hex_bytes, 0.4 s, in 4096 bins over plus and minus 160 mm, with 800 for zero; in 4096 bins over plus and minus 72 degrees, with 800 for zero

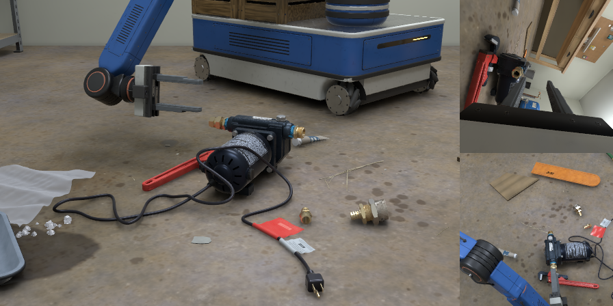R -87 341 1394, 91 0 -42, 6 -99 15, 56. Camera 511, 0 33 94, 100 1 0

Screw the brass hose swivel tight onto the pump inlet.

7EA8A17E18007FE8008FF
